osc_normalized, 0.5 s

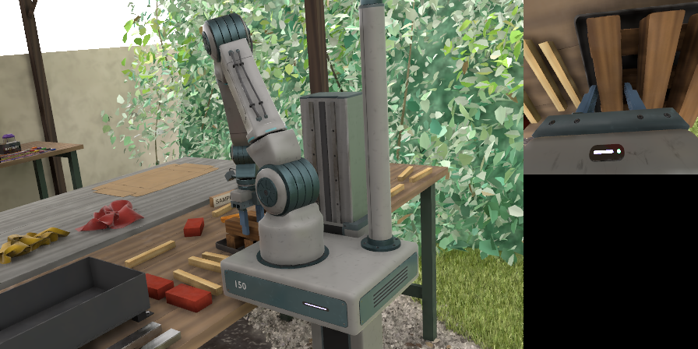R -131 -283 75, 0 1 -100, -100 10 0, 50. Base. Camera 952 686 585, -74 -63 -24, -63 77 -9

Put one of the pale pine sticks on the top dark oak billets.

[0.128, -0.209, 0.390, -0.004, 0.000, 0.269, 0.21, 0.000, 0.000, 0.000]
